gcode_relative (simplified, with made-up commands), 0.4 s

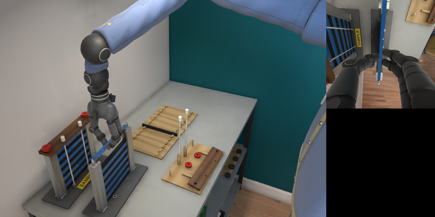R 797 8 269, -1 0 -100, -100 -9 1, 3, tips 0 -13 176, 15 12 177, -15 12 178. Base. Camera 218 637 907, 41 -75 -52, -88 -47 -2

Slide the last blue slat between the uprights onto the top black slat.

G91 G1 X-0.6 Y-0.1 Z-3.0 A-0.4 B0.7 C0.3 S0.0
